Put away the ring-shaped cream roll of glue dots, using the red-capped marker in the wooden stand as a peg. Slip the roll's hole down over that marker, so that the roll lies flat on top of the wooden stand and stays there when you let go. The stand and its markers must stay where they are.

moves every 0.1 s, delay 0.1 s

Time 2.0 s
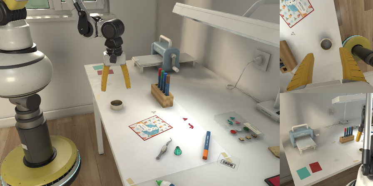C527 R475617472500600501404500472088e413477497

R501523492499494500500
R500513497
R500506499
hold
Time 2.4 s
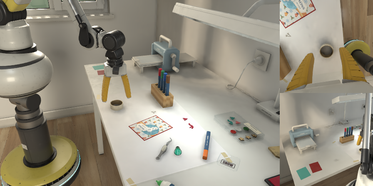C527 R475624470500600500406500466088e416482494

hold
R500501500
R500507501
R500514501
R500518501
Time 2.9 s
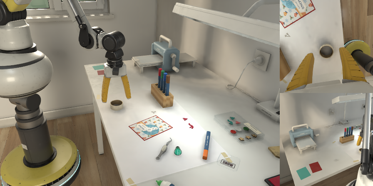C527 R475626470500600500406500467088e418484494

R500518500500500499484
R499514500
R500509500
R500505500
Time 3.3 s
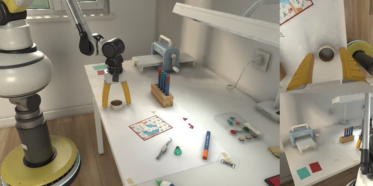C527 R475632470501600500406501467082e420488493

hold
hold
R500500500500500500477
R500500500
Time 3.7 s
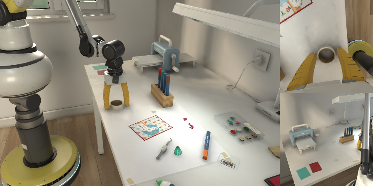C527 R475633470501600500406501467068e421489493

hold
hold
hold
hold
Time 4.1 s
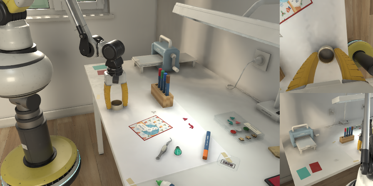C527 R475633470501600500406501467054e421489493

R500490500500500500496
R501478501
R504465503
R508458505
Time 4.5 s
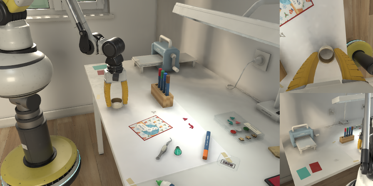C527 R475627470500600500406500467054e417483494

R515453508
R521454511500500500500
R529456516
R535462519
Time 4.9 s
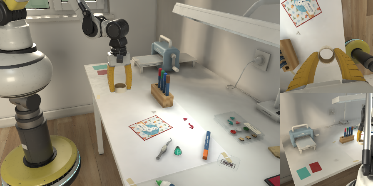C527 R482608474500600500406500467054e410473501

R541468522
R544475524
R546481526
R548486527
